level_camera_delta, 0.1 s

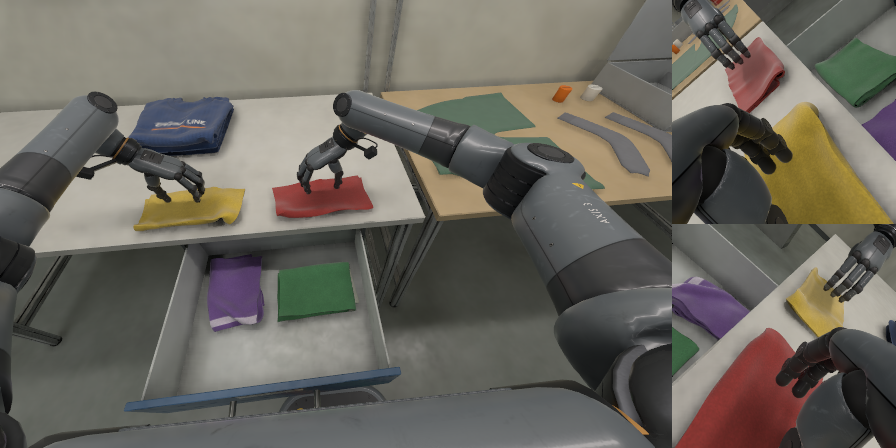R -38 486 514, -3 100 1, -99 -2 -16, 63, tips 17 7 124, 27 86 125, 6 87 125, -16 86 121. L -411 485 471, 1 100 -1, -99 1 -13, 62, tips 17 -8 123, 27 -86 125, 6 -86 124, -16 -86 121. Base. Head -5 52. Camera 1369, 0 79 61, 100 0 0

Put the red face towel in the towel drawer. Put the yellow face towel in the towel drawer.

R500517500500499500499t500500500i500500500m500500500r500500500 L501515501500501500501t500500500i500500500m500500500r500500500 B500500500
